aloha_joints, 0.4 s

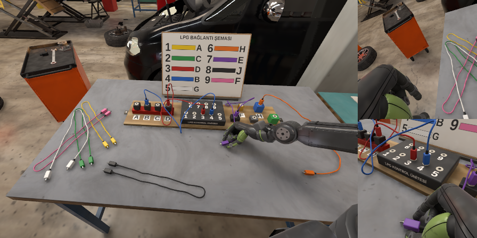R joints 79 87 -114 108 100 -10 22, 421 -335 835, 6 55 -83, 100 -9 1, 9, tips 15 29 125, 15 63 125, 6 44 74, -10 40 66, -22 39 59. L joints 106 81 -96 106 80 -64 41, 491 395 1037, 3 -16 -99, -98 -18 0, 12, tips 15 -28 124, 15 -66 126, 6 -43 74, -10 -40 66, -21 -39 60. Torso joints 404. Base. Head -18 45. Camera 98 -25 1376, 67 -21 -71, -30 -95 0
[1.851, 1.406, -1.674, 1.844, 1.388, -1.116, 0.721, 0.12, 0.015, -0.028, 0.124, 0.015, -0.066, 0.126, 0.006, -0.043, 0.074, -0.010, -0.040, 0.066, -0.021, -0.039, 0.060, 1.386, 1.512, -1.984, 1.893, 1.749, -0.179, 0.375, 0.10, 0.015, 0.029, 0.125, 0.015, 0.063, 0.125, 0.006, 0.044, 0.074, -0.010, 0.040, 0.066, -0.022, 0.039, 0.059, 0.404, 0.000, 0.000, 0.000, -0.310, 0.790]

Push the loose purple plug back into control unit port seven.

[1.851, 1.406, -1.674, 1.844, 1.388, -1.116, 0.721, 0.12, 0.015, -0.028, 0.124, 0.015, -0.066, 0.126, 0.006, -0.043, 0.074, -0.010, -0.040, 0.066, -0.021, -0.039, 0.060, 1.383, 1.508, -1.987, 1.891, 1.747, -0.173, 0.376, 0.00, 0.015, 0.040, 0.124, 0.016, 0.057, 0.125, 0.006, 0.044, 0.074, -0.010, 0.041, 0.066, -0.021, 0.039, 0.060, 0.404, 0.000, 0.000, 0.000, -0.308, 0.790]
